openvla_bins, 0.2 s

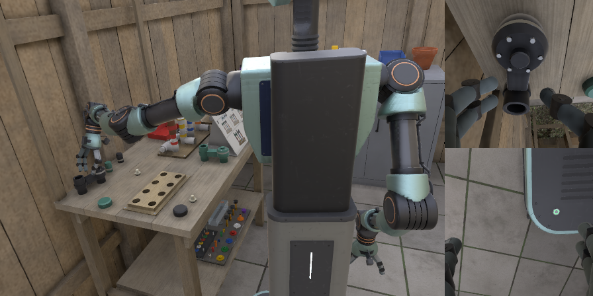R 511 454 1179, 8 90 44, -99 3 11, 126, tips 0 -75 146, 12 74 147, -12 74 147. L -536 85 1277, -16 98 7, 83 18 -52, 47, tips 0 33 146, 12 -31 146, -12 -31 147. Base. Camera 1451, -8 -90 -43

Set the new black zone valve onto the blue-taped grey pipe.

128 128 128 128 128 128 255 128 128 128 128 128 128 128 128 128 130 144 136 128 128 128 80 128 126 128 128 129 128 128 130 128 128 128 128
